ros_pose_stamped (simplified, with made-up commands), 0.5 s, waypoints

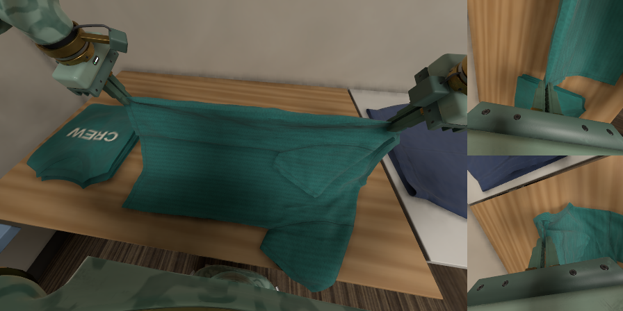R 491 -293 209, 30 0 -95, -95 0 -30, 5. L 490 329 210, 30 0 -95, -95 0 -30, 3. Base. Head 9 54. Camera 189 11 447, 58 9 -81, 15 -99 0
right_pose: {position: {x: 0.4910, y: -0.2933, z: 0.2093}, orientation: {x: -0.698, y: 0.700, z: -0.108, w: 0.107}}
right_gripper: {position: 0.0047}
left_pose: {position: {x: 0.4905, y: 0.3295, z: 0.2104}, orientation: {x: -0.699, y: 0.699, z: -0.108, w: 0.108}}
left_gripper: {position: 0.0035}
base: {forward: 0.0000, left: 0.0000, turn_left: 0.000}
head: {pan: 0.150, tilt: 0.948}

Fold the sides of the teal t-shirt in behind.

right_pose: {position: {x: 0.4961, y: -0.2935, z: 0.2053}, orientation: {x: -0.698, y: 0.700, z: -0.108, w: 0.106}}
right_gripper: {position: 0.0035}
left_pose: {position: {x: 0.4952, y: 0.3290, z: 0.2058}, orientation: {x: -0.699, y: 0.699, z: -0.107, w: 0.108}}
left_gripper: {position: 0.0022}
